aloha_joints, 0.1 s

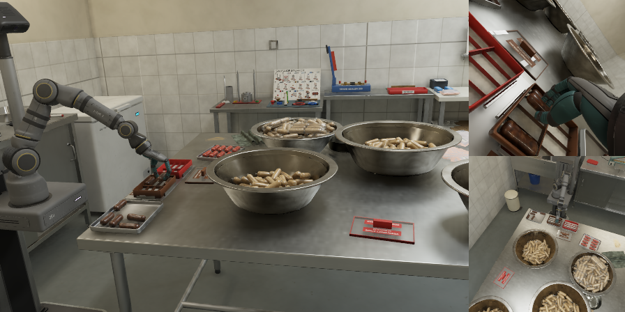R joints -60 25 -43 107 10 19 15, 522 171 904, 0 0 -100, 100 4 0, 18, tips 13 24 104, 18 54 105, 3 54 105. Torso joints 494. Base. Camera 1177 -1162 1433, -25 92 -30, 97 25 -6
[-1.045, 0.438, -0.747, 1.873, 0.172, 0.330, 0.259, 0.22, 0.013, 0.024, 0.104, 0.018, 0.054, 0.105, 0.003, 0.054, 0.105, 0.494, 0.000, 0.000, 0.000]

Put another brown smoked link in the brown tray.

[-1.045, 0.440, -0.745, 1.878, 0.174, 0.322, 0.259, 0.24, 0.013, 0.022, 0.104, 0.018, 0.055, 0.105, 0.003, 0.056, 0.105, 0.494, 0.000, 0.000, 0.000]
